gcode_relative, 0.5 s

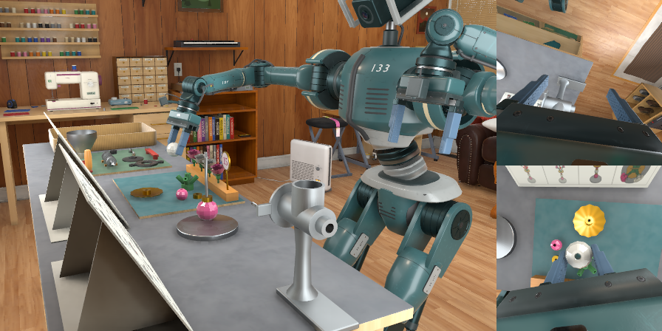R 465 -450 146, 39 7 -92, 20 -98 1, 45. L 289 329 289, 20 0 -98, 0 100 0, 110. Base. Camera 1013 921 467, -50 -83 -25, -86 51 0

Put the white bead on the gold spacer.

T1 G91 G1 X18.3 Y128.6 Z52.9 A-0.1 B0.2 C20.8 S34.6
